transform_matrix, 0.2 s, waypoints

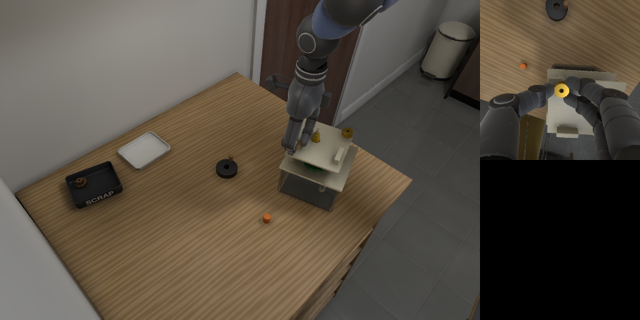R 643 -113 175, 1 0 -100, 22 -97 0, 14, tips 0 -20 176, 15 17 178, -15 17 178. Base. Camera 386 428 754, 41 -53 -74, -77 -63 3
matrix: 0.975 0.222 0.007 0.643 0.222 -0.975 0.002 -0.113 0.007 0.000 -1.000 0.175; gripper: 0.014; thumb: 0.000 -0.020 0.176; index: 0.015 0.017 0.178; middle: -0.015 0.017 0.178
base: 0.000 0.000 0.000

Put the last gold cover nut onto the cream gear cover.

matrix: 0.981 -0.193 0.006 0.642 -0.193 -0.981 0.000 -0.113 0.006 -0.001 -1.000 0.174; gripper: 0.000; thumb: 0.000 -0.013 0.174; index: 0.015 0.011 0.176; middle: -0.015 0.013 0.177
